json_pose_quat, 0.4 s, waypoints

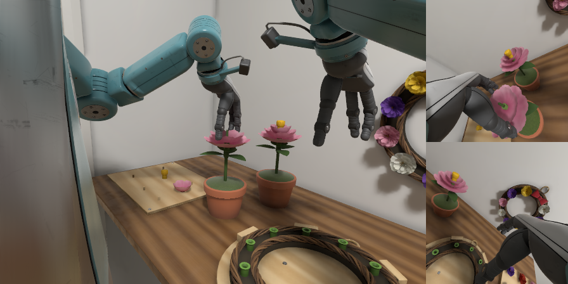R 519 -9 245, 0 0 -100, 100 0 0, 96, tips 15 -12 123, 21 106 124, 4 106 125. L 494 259 207, 0 0 -100, -85 -52 0, 90, tips 15 5 124, 24 -101 126, 7 -98 125. Base. Camera 109 -232 327, 56 80 -23, 82 -57 3
{"right": {"position": [0.519, -0.009, 0.245], "rotation": [0.000, -0.707, -0.707, 0.000], "gripper": 0.096, "thumb": [0.015, -0.012, 0.123], "index": [0.021, 0.106, 0.124], "middle": [0.004, 0.106, 0.125]}, "left": {"position": [0.494, 0.259, 0.207], "rotation": [0.000, 0.873, -0.488, 0.000], "gripper": 0.090, "thumb": [0.015, 0.005, 0.124], "index": [0.024, -0.101, 0.126], "middle": [0.007, -0.098, 0.125]}, "base": [0.000, 0.000, 0.000]}

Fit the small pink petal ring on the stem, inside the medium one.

{"right": {"position": [0.519, -0.008, 0.245]}, "left": {"position": [0.494, 0.259, 0.217], "gripper": 0.085, "thumb": [0.015, 0.000, 0.124], "index": [0.024, -0.095, 0.126], "middle": [0.007, -0.094, 0.125]}, "base": [0.000, 0.001, 0.000]}
